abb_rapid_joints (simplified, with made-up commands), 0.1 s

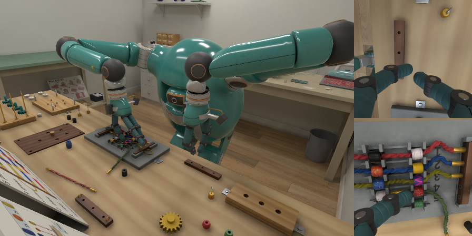R joints 118 53 -80 118 95 -76 1, 416 -24 40, 0 13 -99, 0 99 13, 85, tips 0 -10 144, 12 82 143, -12 103 128. L joints 149 90 -115 131 -69 77 62, 381 243 93, -7 0 -100, 100 0 -7, 48, tips 0 9 145, 12 -9 146, -12 -103 128. Torso joints 359. Base. Camera 851 517 434, -73 -54 -42, -60 80 4
T_ROB_R: MoveAbsJ [118.2,53.1,-79.8,118.2,95.0,-76.3,1.3], v10, fine, tool0;
T_ROB_R: g_MoveTo 85.3;
T_ROB_R: Set_thumb [0.0,-9.7,143.8];
T_ROB_R: Set_index [11.5,82.0,142.9];
T_ROB_R: Set_middle [-11.5,103.5,128.4];
T_ROB_L: MoveAbsJ [149.3,90.0,-114.5,130.8,-68.9,76.7,62.0], v10, fine, tool0;
T_ROB_L: g_MoveTo 48.1;
T_ROB_L: Set_thumb [0.0,9.2,145.2];
T_ROB_L: Set_index [11.5,-8.5,146.3];
T_ROB_L: Set_middle [-11.5,-103.4,128.0];
Set_torso [359.2];
Set_base [0.0,0.0,0.0];

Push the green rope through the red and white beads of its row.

T_ROB_R: MoveAbsJ [117.5,53.5,-80.1,118.7,94.2,-75.8,1.2], v50, fine, tool0;
T_ROB_R: g_MoveTo 85.8;
T_ROB_R: Set_thumb [0.0,-9.8,144.2];
T_ROB_R: Set_index [11.5,81.9,142.8];
T_ROB_R: Set_middle [-11.5,103.5,128.6];
T_ROB_L: g_MoveTo 48.4;
T_ROB_L: Set_thumb [0.0,9.1,145.2];
T_ROB_L: Set_index [11.5,-8.4,146.3];
T_ROB_L: Set_middle [-11.5,-103.5,127.9];
